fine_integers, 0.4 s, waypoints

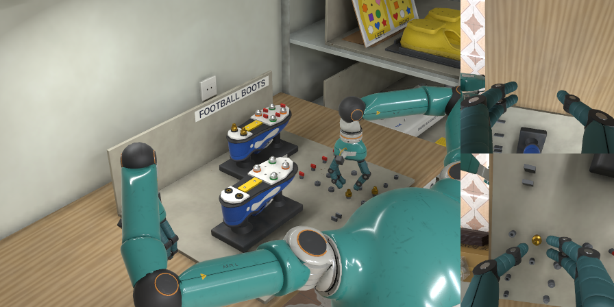R 445 -185 61, 0 -1 -100, 87 50 0, 28, tips 0 -23 145, 12 22 146, -12 22 146. L 349 458 177, 0 -1 -100, 91 41 0, 62, tips 0 40 145, 12 -39 146, -12 -39 147. Base. Camera -741 850 1076, 76 -42 -50, -51 -86 -5
44519,-18480,6068,15738,27089,-91,2792,0,-2274,14547,1152,2239,14646,-1151,2218,14638,34918,45758,17696,17073,26265,-106,6230,0,4039,14510,1152,-3908,14636,-1151,-3894,14660,0,0,0

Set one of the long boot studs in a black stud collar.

44090,-18607,3563,15756,27077,-95,2806,0,-2297,14475,1152,2228,14652,-1152,2272,14678,34924,45756,17695,17075,26264,-107,6283,0,4065,14511,1151,-3944,14639,-1152,-3930,14663,-3,3,2
